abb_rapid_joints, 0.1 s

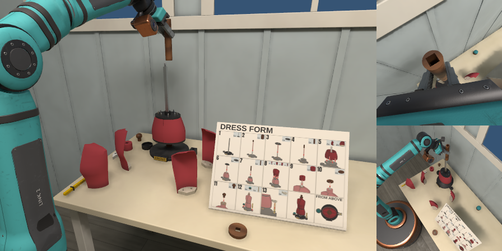R joints 25 -1 77 -20 61 -153, 677 -356 555, 48 -55 -68, -75 -66 0, 29. Base. Camera -418 -327 582, 92 -9 -37, -10 -99 -2
MoveAbsJ [24.6,-1.0,77.2,-20.0,60.7,-153.3], vmax, fine, tool0;
g_MoveTo 28.8;
Set_base [0.0,0.0,0.0];

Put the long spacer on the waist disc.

MoveAbsJ [23.8,-0.8,77.1,-20.7,60.9,-152.3], vmax, fine, tool0;
g_MoveTo 19.0;
Set_base [0.0,-0.2,0.0];
